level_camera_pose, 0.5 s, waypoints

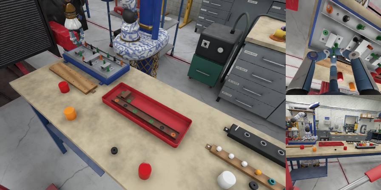R -387 516 959, 0 100 0, 74 0 -67, 6, tips 0 -10 146, 10 6 146, -10 6 147. Base. Camera 611, 3 71 70, 100 -5 0
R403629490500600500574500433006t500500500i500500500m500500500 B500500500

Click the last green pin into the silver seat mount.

R398639501500600500580500440000t500515491i482489488m519488487
